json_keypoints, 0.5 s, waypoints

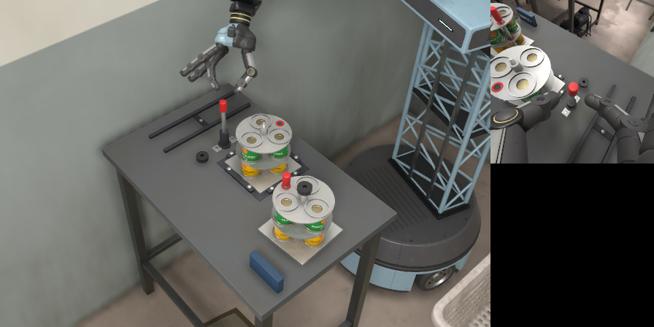R 711 -85 203, 46 55 -70, 77 -64 0, 38, tips 0 -32 175, 30 125 157, 0 30 178, -30 118 163. Base. Camera 1225 1204 1324, -28 -63 -72, -91 41 0
{"arm": {"points": [656.0, -151.6, 286.4, 688.9, -66.8, 202.9, 733.5, -104.2, 202.7], "thumb": [0.0, -31.9, 175.5], "index": [30.3, 124.7, 156.9], "middle": [0.0, 29.5, 177.6], "ring": [-30.3, 118.0, 162.8]}, "base": [0.0, 0.0, 0.000]}

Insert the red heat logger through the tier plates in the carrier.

{"arm": {"points": [675.9, -129.9, 260.9, 713.4, -49.7, 177.0, 747.3, -78.0, 176.7], "thumb": [0.0, -23.7, 174.2], "index": [30.3, 122.6, 159.0], "middle": [0.0, 17.8, 175.6], "ring": [-30.3, 123.1, 157.5]}, "base": [0.7, 0.0, -0.001]}
